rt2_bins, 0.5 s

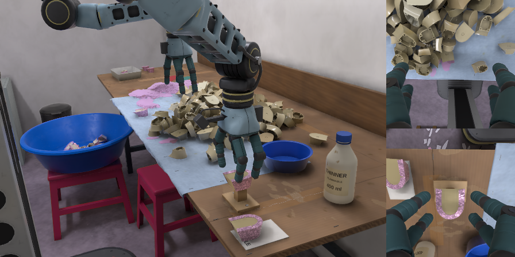R 374 -300 85, -1 1 -100, 0 100 1, 54, tips 19 -35 131, 19 35 131, -19 35 131, -19 -35 131. L 401 90 176, 0 0 -100, 0 -100 0, 112, tips 19 66 131, 19 -66 131, -19 -66 131, -19 66 131. Base. Camera 39 -913 430, 34 87 -35, 92 -38 -5

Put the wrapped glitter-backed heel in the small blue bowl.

0 128 129 117 128 128 128 130 128 128 128 128 128 128 128 128 128 128 128 128 128 128 128 128 128 128 0 128 128 128 128 128 128 128 128 128 128 128 128 128 128 128
